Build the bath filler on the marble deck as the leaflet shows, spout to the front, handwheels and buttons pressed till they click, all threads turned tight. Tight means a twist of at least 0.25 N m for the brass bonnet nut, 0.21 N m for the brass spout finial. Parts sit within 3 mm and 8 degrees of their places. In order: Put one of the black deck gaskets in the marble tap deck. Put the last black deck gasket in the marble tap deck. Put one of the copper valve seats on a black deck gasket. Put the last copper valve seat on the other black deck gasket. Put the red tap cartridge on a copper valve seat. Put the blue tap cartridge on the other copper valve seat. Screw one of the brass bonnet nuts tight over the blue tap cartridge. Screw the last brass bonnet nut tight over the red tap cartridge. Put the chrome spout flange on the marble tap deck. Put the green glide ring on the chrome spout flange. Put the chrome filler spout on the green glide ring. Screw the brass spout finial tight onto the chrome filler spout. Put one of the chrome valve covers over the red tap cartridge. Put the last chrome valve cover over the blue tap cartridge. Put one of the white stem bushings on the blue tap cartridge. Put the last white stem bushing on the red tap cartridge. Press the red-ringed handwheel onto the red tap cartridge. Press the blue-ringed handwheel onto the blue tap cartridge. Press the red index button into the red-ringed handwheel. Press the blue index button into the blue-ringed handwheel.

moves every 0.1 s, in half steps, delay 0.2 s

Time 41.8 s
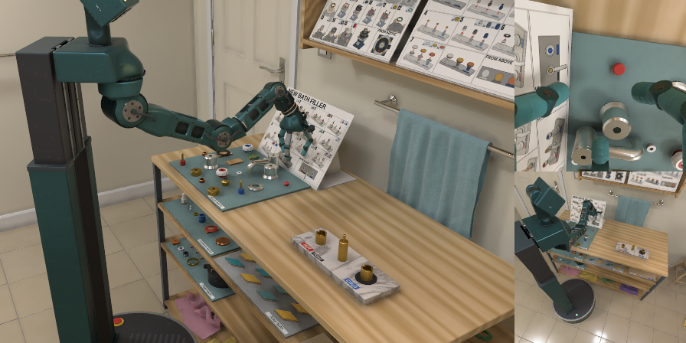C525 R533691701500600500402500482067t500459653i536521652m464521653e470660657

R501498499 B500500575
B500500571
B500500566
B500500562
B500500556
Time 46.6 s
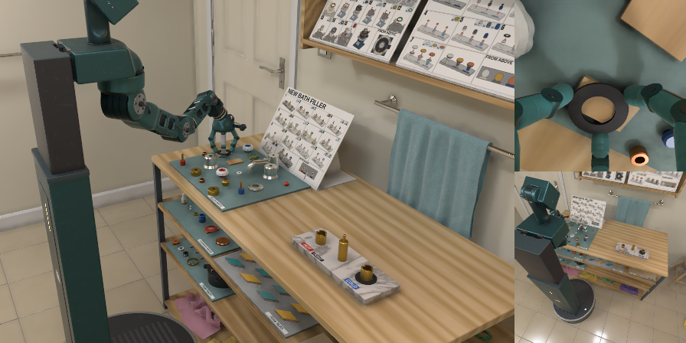C525 R469717760500600501416501445054t500462653i529517653m470517653e431667689

hold
R499494499
R499484499
R497460500
R499436499
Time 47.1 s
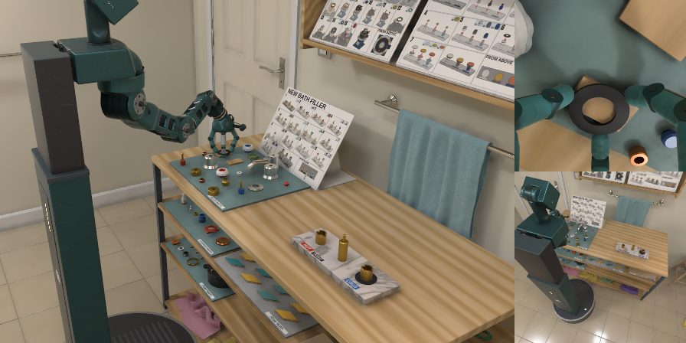C525 R469717760500600500416500445054t500464653i530517652m470517652e431667689

R506416489500502500500
R515410469499506501500
R531430440499510501500
R545462413500516500500
R551488397499520501500
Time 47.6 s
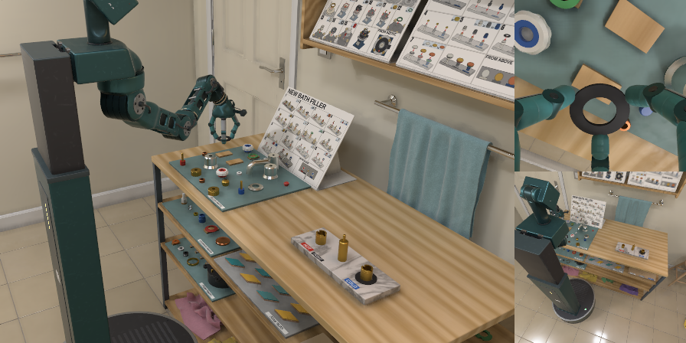C525 R470699756500600501415500447054t500464653i531518652m470518652e432665689

R552496392497520500500
R552498392497522500500
R551498394499522501500
R552498395499524501500
R552500395497524500500
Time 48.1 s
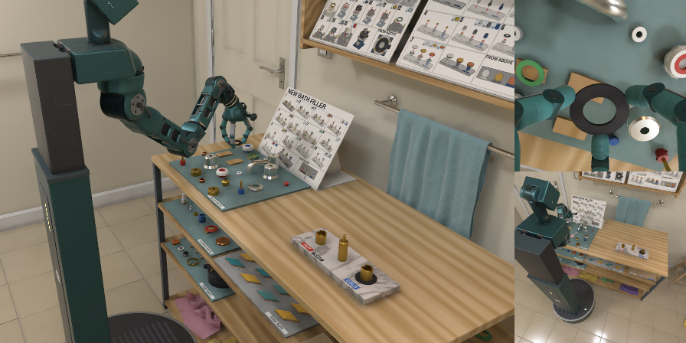C525 R483695730500600501407501463054t500465652i531518652m470518652e439676678

R554498394497526500500
R551498394499526501500
R549498395500526500500
R551498394499528499500
R552496395497528500500
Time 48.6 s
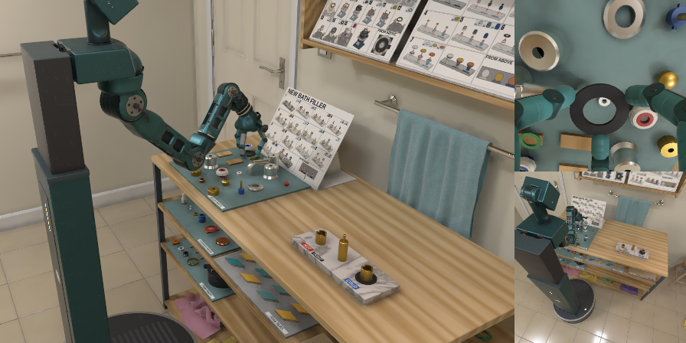C525 R496695703500600501401500484054t500465652i531518652m470518652e446682666

R552496395499528501500
R551498397500528500500
R549498395499528499500
R551496397497528500500
R551496397499530501500
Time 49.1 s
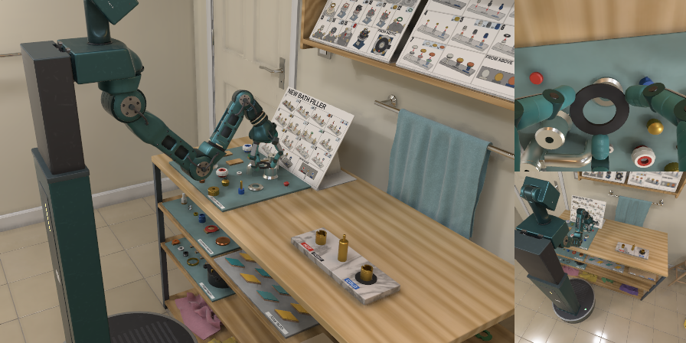C525 R510694676500600501400500509054t500465652i531518652m470518652e453684653

R551498397500530500500
R551498397499528499500
R551496397499526499500
R549494395499526499500i497498499m503499499
R549496395500526500500
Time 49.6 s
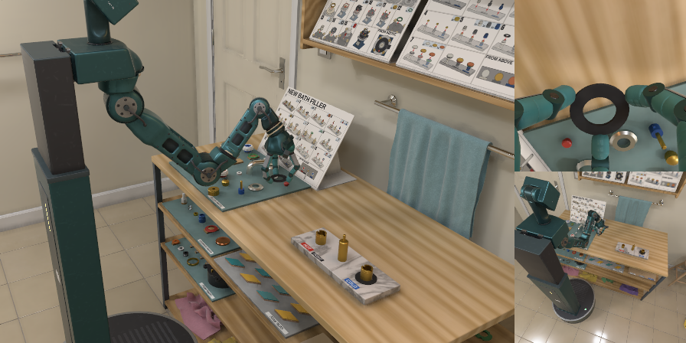C525 R523693649500600500406500534054t500465652i531518652m470518652e461683641

R552496395500526500500
R552498395499526499500
R551496397499524499500
R548496396499524499500
R549496395499522499500
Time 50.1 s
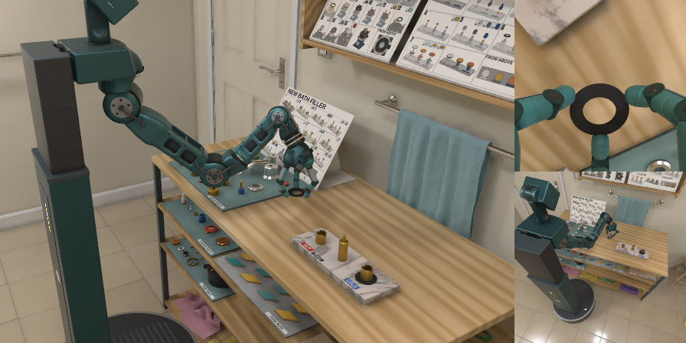C525 R536693621500600501417499555053t500465652i530517652m470517652e470678628

R549498395499522499500
R549504401499520499500
R540528420499516499500
R528548446499510499500
R513550473
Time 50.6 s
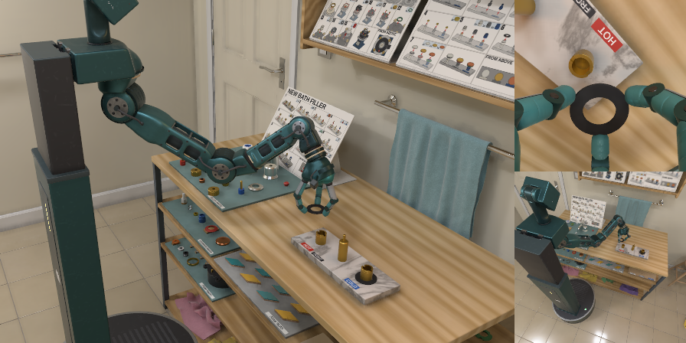C525 R548693595499600500429499570053t500465652i530517652m470517652e478667614

R504536493
R500520500
hold
hold
hold
